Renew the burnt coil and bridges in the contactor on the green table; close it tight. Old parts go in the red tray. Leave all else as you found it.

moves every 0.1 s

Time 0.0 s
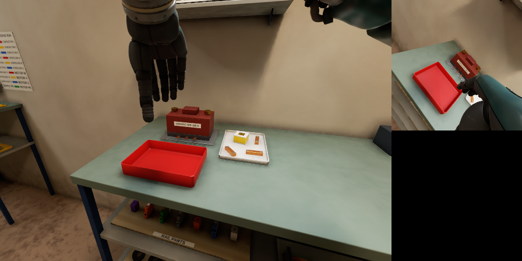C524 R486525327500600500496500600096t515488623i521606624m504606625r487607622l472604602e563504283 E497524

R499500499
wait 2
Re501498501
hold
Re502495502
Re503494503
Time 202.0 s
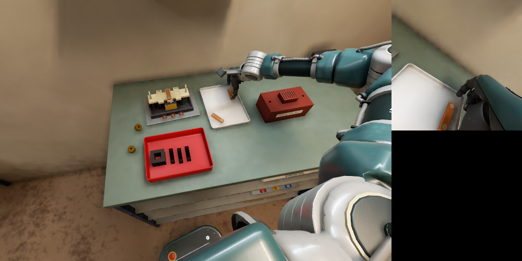C558 R542646391499600500486500599046t515505624i515588625m507544574r490541566l478539559e595559312 E476557

R499499495500500499500
R499500493
R499503494
R500508497
R500509499
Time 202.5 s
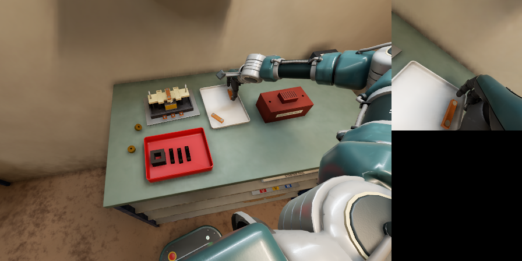C558 R542647389500600500486500599046t515505624i515588625m507544574r490541566l478539559e595559312 E476557

R500508499
R499505498
hold
hold
hold
R499499499t500505500i500495500
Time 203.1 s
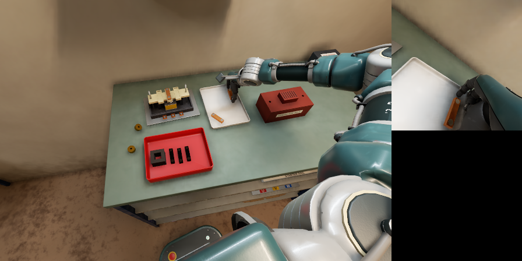C558 R542650389500600500486500599046t515505624i515588625m507544574r490541566l478539559e595560312 E476557

R499498499t500511500i500489500
Rt500511500i500488500
Rt500501500i500498500
Rt500504500i500496500m500500498r500500499l501500499
Rt500509499i500492499m500500497r500500497l501500497
Rt501511499i501490499m500500497
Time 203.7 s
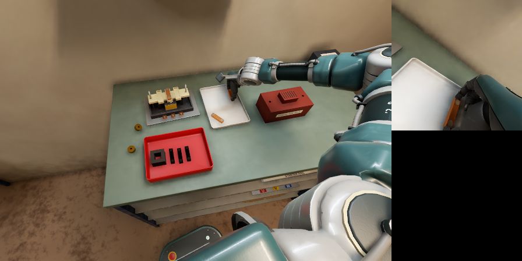C558 R542650389500600500486500599034t515513624i515580625m507544572r490541564l479539557e595560312 E476557

R499498499t501512499i501488499m500500497r500500497
R497489498t501512499i501487499m500500497r500500497l501501498
R493477497m500500497l501501498
R481468494500499500500m500500497r500500497l500501498
R469464491500498500500
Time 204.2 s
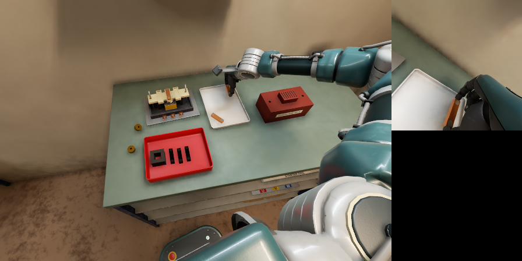C558 R537640388500600500485500599033t515513625i515579626m507544568r490540560l479540554e595558311 E476557

R461464490500498500500i501488498m500500497r500500497l500500498e492490508
R457467489500498500500e486488511
R454470488500497500500m500500497r500501498l500501498
R453473487500497500500
R452476487500498500500
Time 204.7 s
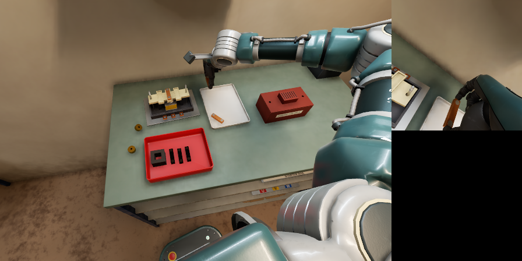C558 R513625383500600500481500598033t515513625i515579625m507544564r490541557l479541552e589553317 E476557

R451479486500497500500i501489499m500501498r499501499l500501499e473490517
R449485486500497500500
R449493486500497500500
R456506488t500513499r500501499
R467517491500498500500
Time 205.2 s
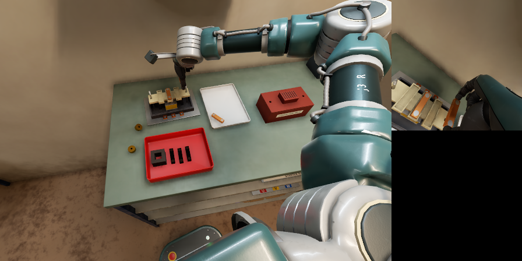C558 R491620378500600500476500597034t515513625i515579625m507545562r490542556l478542551e572551327 E476557

R482524494e481510508
R493522497e490507504
R499513498e498505501
hold
hold
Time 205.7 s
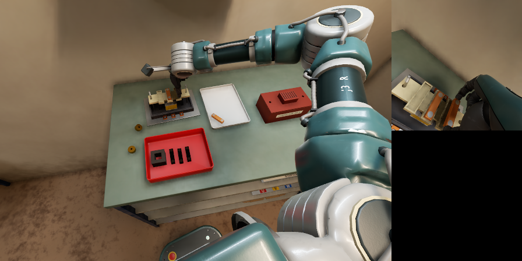C558 R486630376500600500475500597034t515514625i515580625m507545562r490543556l478542551e567554329 E476557

hold
R497500498503500495500
R495502498505500489500
R494504498506500487500
R496505498506500488500
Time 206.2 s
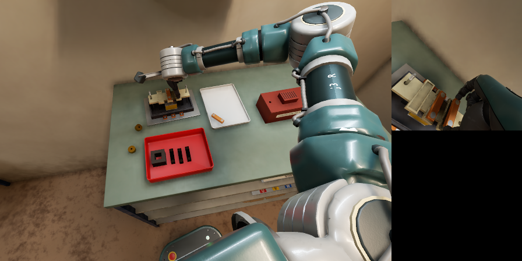C558 R485631376514599507475497597034t515514625i515580625m507545562r490543556l478542551e561554331 E476557

R498504497504500492500
hold
R500501497
R499501496500500501500
R499500497498500505500
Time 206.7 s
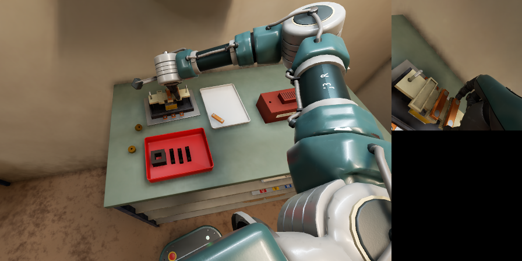C558 R485632376518598509475496597034t515514625i515580625m507545562r490543556l478542551e558554331 E476557

R501500499495499510500
R503501500494499513500
R503502500494500512500e519503495
R501501500496500508500
hold
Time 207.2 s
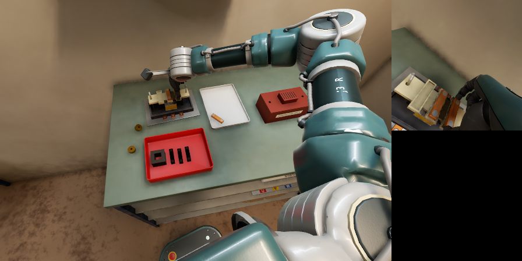C558 R485633376500600500475500597034t514514625i515580625m507545562r490543556l478542551e566556329 E476557

hold
hold
R500501499t500509499i501491499
Rt500503500i500497500
Rt500499500i500501500
R500499498t500499500i500501500
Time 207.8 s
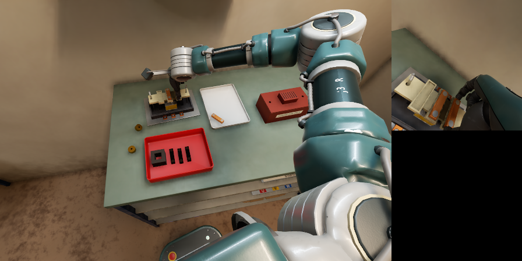C558 R485633376500600500475500597035t514513625i514580625m507545562r490543556l478542551e566556329 E476557

R500489498t500498500i500502500
R502476497t500498500i500502500
R510467494500496500500t500495500i500505500m500500502r500499501l500499501
R520467489500491500500t501494500i501506500m500499506r500497503
R533478484500486500500m500498507r500498506l501498505e543490479
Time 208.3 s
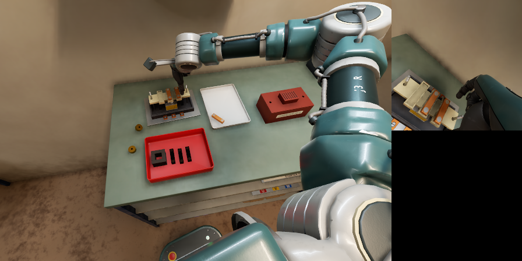C558 R490621374500600500469500595042t514508625i515586625m507544565r490541557l478541552e574551326 E476557

R541493481500482500500t501498500i500502500m500499507l500499503e548497473
R545508479500480500500m500500506l501499506e549503468
R545518479500480500500r500500502
R543525479500481500500m500500503r500500502l501499504
R541531480500482500500r500500502l500500502
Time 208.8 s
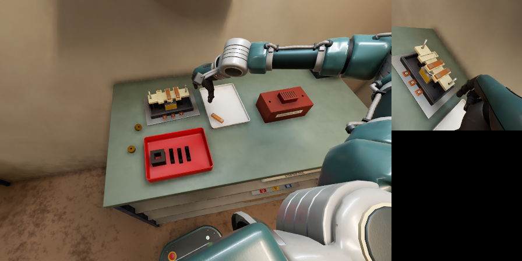C558 R512626364500600500439500579045t515506625i515588625m507543573r490540563l479539558e598553309 E476557

R536537482500484500500r500500502l500500501
R530540486500487500500r500500502
R519536490500492499500
R509527494500496499500
R502514497
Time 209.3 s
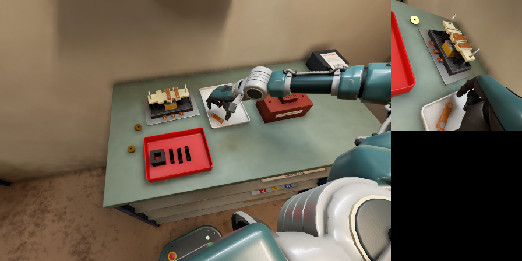C558 R525643357500600500424500565045t515506625i515588625m507543574r490540566l479539559e604558302 E476557

hold
hold
hold
R499505498i500499500
R498510497500501500500t500504500i501494500m500500499r500500499l500500499
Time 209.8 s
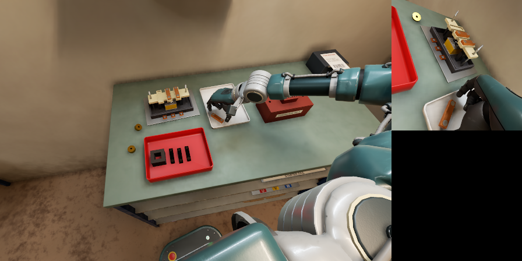C558 R526647357500600500424500565045t515506625i515587625m507543574r490540566l479539559e604558303 E476557

R498511497500502500500t500501500i500499500m500501500r500500501l500499500
R498509498t500502500i500498500r500500501
R499506498501501500500t500499500i500502500r500500501l500500501
hold
hold
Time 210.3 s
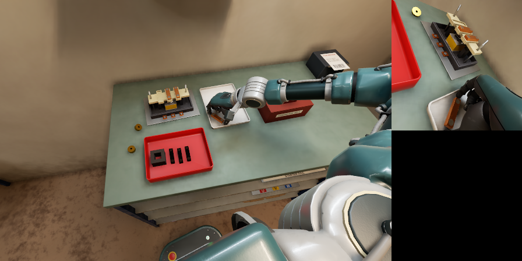C558 R525650357500600500425500567043t515507625i515586625m507544574r490540566l478539560e603560304 E476557

hold
R499499499500501500500t500501500i500497500
R499499500t500506500i500492500
Rt500510500i500490500
R499499499500500500500t500510500i500495500
Rt500499500i500499500
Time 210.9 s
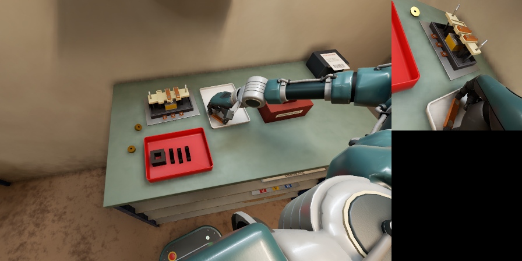C558 R525650357500600500426500567035t515512625i515580626m507544574r490540566l478539560e603560304 E476557

Rt500502499i500494499m500500499r500500499l501500499
Rt501506499i501489499m500500497r500500497l501500497
R499498498t501510499i501488499
R499488498t501511499i501490499m500500497r500500497e502495498
R497476499500501500500t500514499i501488499m500500497r500500497l501500497e504492496
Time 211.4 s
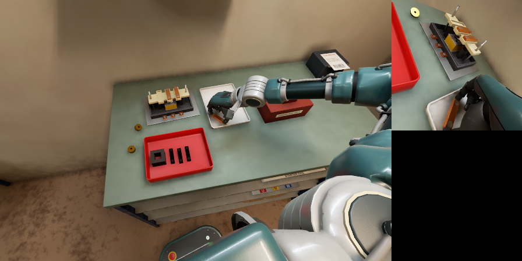C558 R525648357500600500426500567035t515511624i515578625m507544571r490540563l479539557e603559303 E476557

R490464501500503500500m500500497r500500497
R482458503500505500500m500500497r500500497
R470459506500508500500m500500497r500500497l500500498
R461466508500511500500
R453475511500514500500i501487498m500500497r500501497l500500498
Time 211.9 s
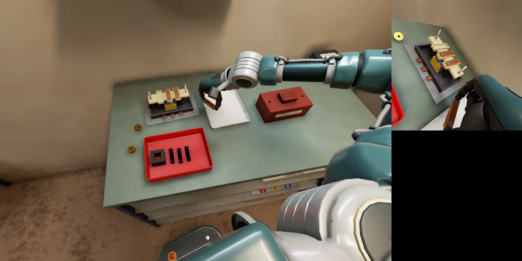C558 R516631360500600500433500574034t515512624i515578626m507544567r490540559l479539554e600555308 E476557

R450483512500515500500e461491535
R448490512500515500500m500500497l500501499e453492536
R447494512500515500500
R447499511500516500500t501512499m500501498r499501499l500501499
R449502511500516500500
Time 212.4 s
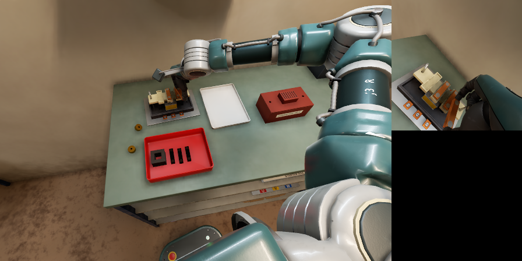C558 R487625368500600499458501591034t515512624i515578626m507544563r490541557l479540552e575552326 E476557

R453505510501514500500
R459507509501512500500i501488498r500502499l500501499e452504514
R473510505500508500500
R486509503500504500500
R496506500501502500500
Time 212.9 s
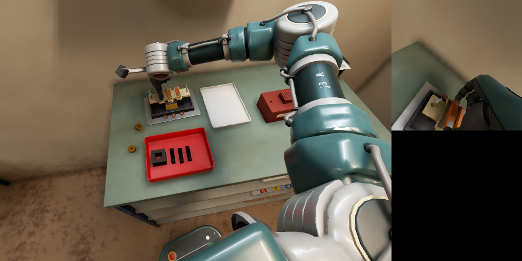C558 R470628372500600499475501597035t515512624i515578625m507545562r490543556l478541551e554554332 E476557

hold
hold
hold
R497501498502499494500
R496502498505499489500
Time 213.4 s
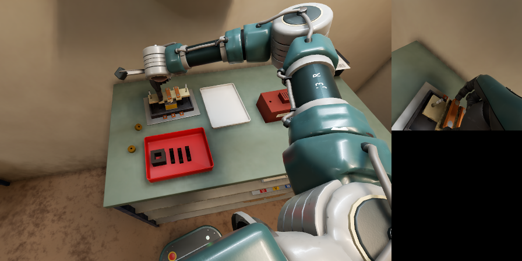C558 R469629373503600501476500597035t515512624i515578625m507545562r490543556l478541551e551555333 E476557

R495503498507500487500
R497504498506500488500
R499503498504500492500
R500502498
R500501497
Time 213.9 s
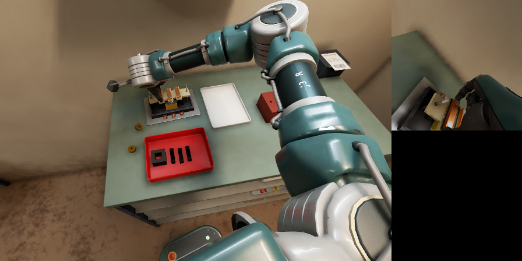C558 R469631373519598509475496597035t515512624i515578625m507545562r490543556l478541551e543555334 E476557

R499500496499500501500
R499501497497500505500
R501501499495500510500e517502499
R503501500494500513500
R503501500494500513500
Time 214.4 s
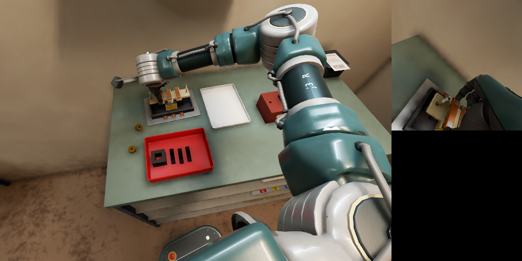C558 R469633372507600503476499597035t515512624i515578625m507545562r490543556l478541551e549556333 E476557

hold
R500501499499500503500
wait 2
Rt500509499i501491499
Rt500503500i500497500
Rt500499500i500501500
R500499498t500499500
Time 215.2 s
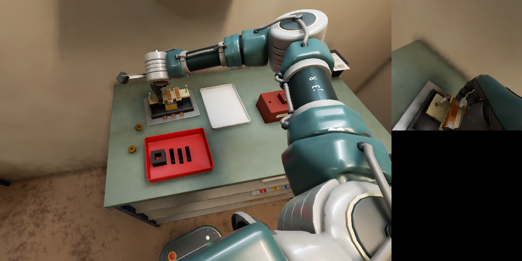C558 R469633372499600500476500597036t515511624i514578625m507545562r490543556l478541551e552558333 E476557

R501491498t500498500i500502500
R503482499t500498500i500502500
R515476499t500495500i500507500m500499502r500499501l500499501
R529476498t500493500i500510500m500499506r500499502e530485493
R542480498t501495500m500500507r500498506l500499504
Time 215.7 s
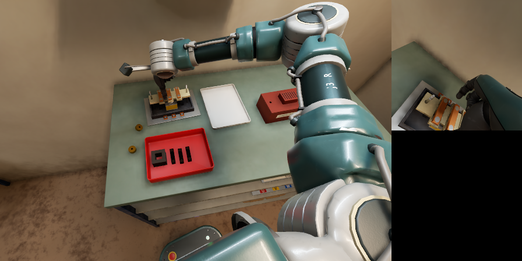C558 R473626372500600500476500597042t515507624i514584625m507545563r490542556l478541551e560553331 E476557

R549486498i501504500m500500506r500499504l501499504
R551491498m500500506r500497504l501499506
R551493498r500498503
R552495498m500499503r500499503l500499504e544498475
R553496498500501499500r500500502l500500502
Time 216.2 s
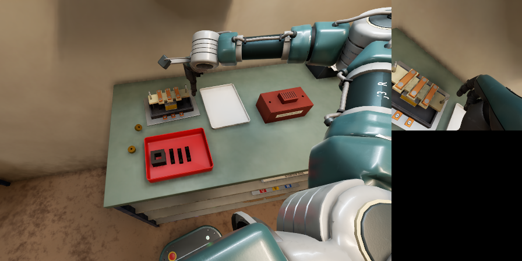C558 R502620371499600500476500597049t515503624i515590625m507544573r490539563l479539558e584552320 E476557

R552497498r500500502
R552499498m500500501r500501502
R553499498
R553500498
R552500498
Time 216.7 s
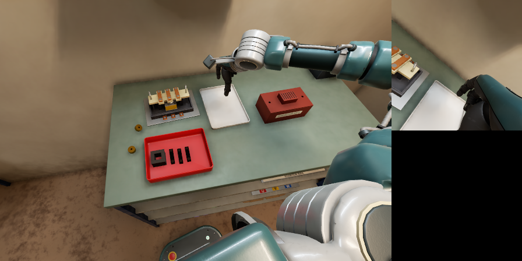C558 R530620371500600500477500597049t515503624i515590625m507543574r490540566l478539559e604554302 E476557

R552501498
R553501498500501500500
R553502498
R552503498e516508466
R552504498e513509469
